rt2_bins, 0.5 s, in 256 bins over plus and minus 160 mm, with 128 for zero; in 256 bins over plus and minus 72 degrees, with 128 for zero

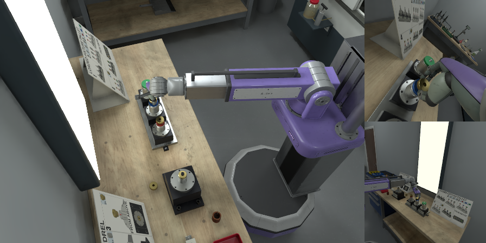R 670 -242 1007, 1 -1 -100, 1 -100 1, 27, tips 13 25 122, 24 66 122, 6 69 122, -8 29 64, -16 31 56. Base. Camera 767 658 2092, -15 -56 -82, -97 26 0

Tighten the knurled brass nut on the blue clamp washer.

0 127 128 128 128 128 138 173 117 99 141 131 140 131 129 143 134 128 128 129 128 128 128 128 128 128
